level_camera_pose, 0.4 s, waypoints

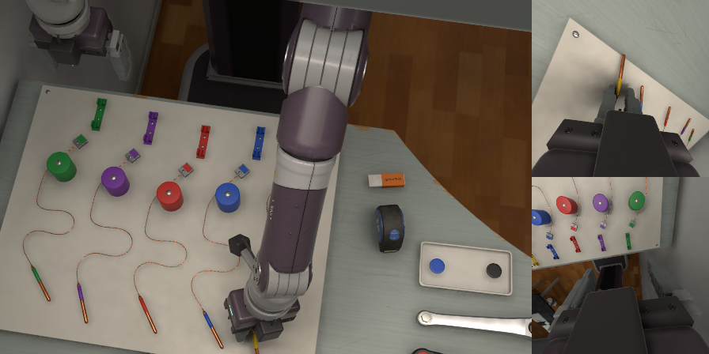R -261 916 512, 0 100 0, -99 0 14, 94. L -24 1098 149, -21 96 -20, -93 -26 -25, 21. Base. Camera 1117, 0 94 34, 100 0 0
R435729378500600500401500514094 L494774287479596480407474475021 B500500500

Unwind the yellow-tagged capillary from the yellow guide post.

L497751295482596477411474462021
